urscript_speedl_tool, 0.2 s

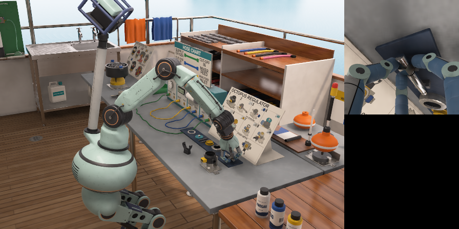R 302 850 1518, 28 91 30, -85 9 52, 20, tips 0 -13 147, 21 12 146, -14 8 147. Base. Camera 883, 0 38 92, 100 0 0

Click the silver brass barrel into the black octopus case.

speedl(in_tool([-0.002, 0.000, -0.004, 0.00, 0.00, 0.00]), a=5)
rq_move(251)
set_thumb([0.000, 0.014, -0.008])
set_index([-0.020, -0.012, -0.009])
set_middle([0.020, -0.009, -0.013])
set_base([0.000, 0.000, 0.00])
